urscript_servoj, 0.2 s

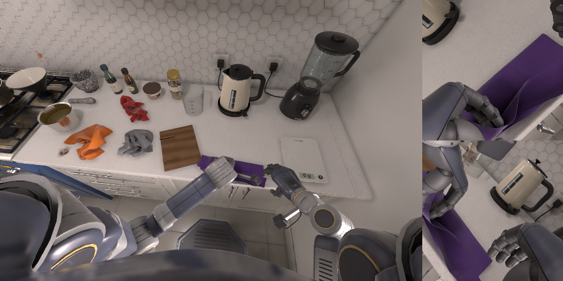R joints 2 -40 16 131 46 -52 -48, 311 -191 510, 24 10 -97, 89 36 26, 50, tips 15 14 124, 21 79 125, 4 79 125, -13 80 121, -28 81 110. L joints -27 5 -24 104 -16 -88 39, 336 -32 461, -17 3 -98, -97 16 17, 12, tips 15 -33 124, 24 -60 126, 6 -60 125, -10 -40 66, -21 -39 60. Torso joints 725. Base. Head 6 57. Camera 101 6 1095, 54 5 -84, 10 -100 0
servoj([0.0272, -0.6937, 0.2830, 2.2840, 0.8053, -0.9100, -0.8363]) # right
rq_move(122) # right
set_thumb([0.015, 0.014, 0.124]) # right
set_index([0.021, 0.079, 0.125]) # right
set_middle([0.004, 0.079, 0.125]) # right
set_ring([-0.013, 0.080, 0.121]) # right
set_little([-0.028, 0.081, 0.110]) # right
servoj([-0.4751, 0.0881, -0.4143, 1.8238, -0.2720, -1.5421, 0.6845]) # left
rq_move(223) # left
set_thumb([0.015, -0.033, 0.124]) # left
set_index([0.024, -0.060, 0.126]) # left
set_middle([0.006, -0.060, 0.125]) # left
set_ring([-0.010, -0.040, 0.066]) # left
set_little([-0.021, -0.039, 0.060]) # left
set_torso([0.725])
set_base([0.000, 0.000, 0.0000])
set_head([0.0981, 0.9994])

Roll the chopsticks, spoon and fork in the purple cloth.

servoj([0.0198, -0.6830, 0.3229, 2.2752, 0.8384, -0.9308, -0.8545]) # right
set_index([0.021, 0.079, 0.126]) # right
set_ring([-0.013, 0.079, 0.121]) # right
set_little([-0.028, 0.082, 0.110]) # right
servoj([-0.4734, 0.0916, -0.4127, 1.8189, -0.2696, -1.5386, 0.6823]) # left
rq_move(244) # left
set_thumb([0.015, -0.037, 0.124]) # left
set_index([0.024, -0.054, 0.126]) # left
set_middle([0.006, -0.055, 0.125]) # left
set_ring([-0.010, -0.040, 0.067]) # left
set_little([-0.020, -0.039, 0.060]) # left
set_base([0.000, 0.000, -0.0001])
